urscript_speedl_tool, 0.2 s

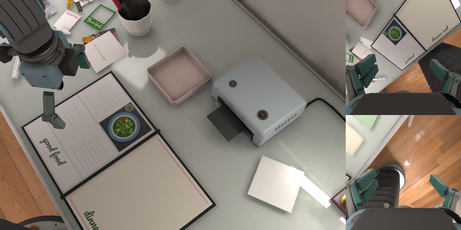R -135 688 -283, 0 100 0, -16 0 -99, 120. L -236 600 336, 0 100 0, -16 0 -99, 120. Camera 848, -6 90 43, 100 7 0

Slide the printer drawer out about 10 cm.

speedl(in_tool([0.000, 0.000, 0.000, 0.00, 0.00, 0.00]), a=5) # right
rq_move(0) # right
speedl(in_tool([0.000, 0.000, 0.000, 0.00, 0.00, 0.00]), a=5) # left
rq_move(85) # left
